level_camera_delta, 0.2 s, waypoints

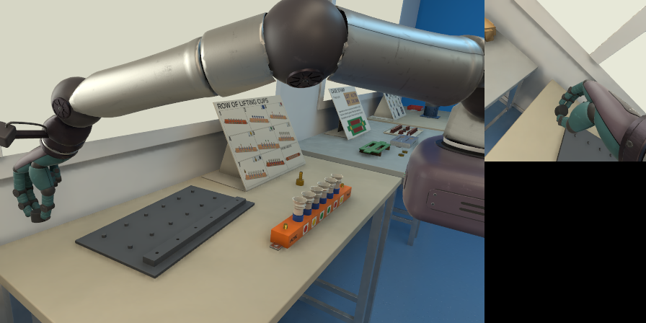R -352 293 583, 0 100 0, -88 0 48, 20, tips 15 30 124, 24 64 126, 7 65 125, -10 41 57, -22 41 52. Base. Camera 418, 2 29 96, 100 -6 0

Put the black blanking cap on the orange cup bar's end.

R500497500500500500484t501513497i499494498m500493497r499502499l500501499 B500500500
